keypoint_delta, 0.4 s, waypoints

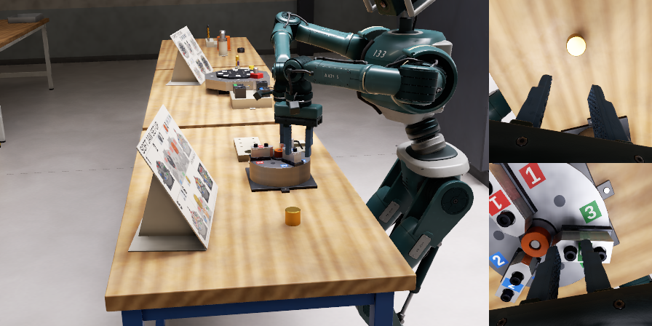R 110 570 1914, 0 100 0, 17 0 99, 24. L 125 495 1548, -1 100 -1, -91 0 42, 42. Base. Camera 692, -1 32 95, 100 2 0

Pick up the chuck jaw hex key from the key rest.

R516476559479501487522501515 L500500500 B500500500
